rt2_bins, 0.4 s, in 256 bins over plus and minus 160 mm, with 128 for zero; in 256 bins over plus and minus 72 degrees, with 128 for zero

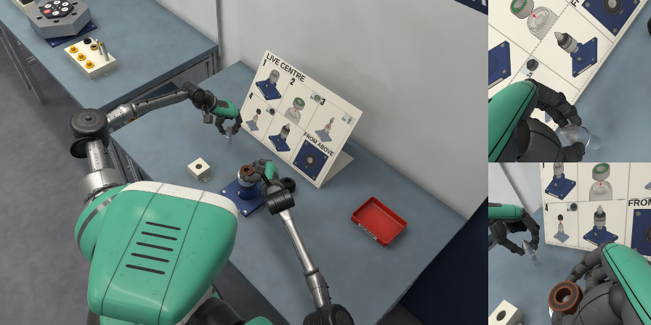R 479 237 133, -20 80 -57, 97 24 0, 22, tips 15 21 124, 15 71 125, 6 44 65, -10 41 58, -22 41 52. L 563 426 106, 0 1 -100, -91 41 0, 18, tips 15 -29 124, 25 -61 125, 6 -62 125, -10 -43 56, -22 -42 51. Base. Camera -60 -335 1170, 42 46 -78, 74 -68 0

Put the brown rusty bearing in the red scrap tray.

0 134 119 146 126 128 126 237 128 122 130 126 133 130 128 129 128 128 129 127 128 128 128 128 128 128 128 128 128 248 128 128 128 128 128 128 128 128 128 128 128 128 128 128 128 128 128 128
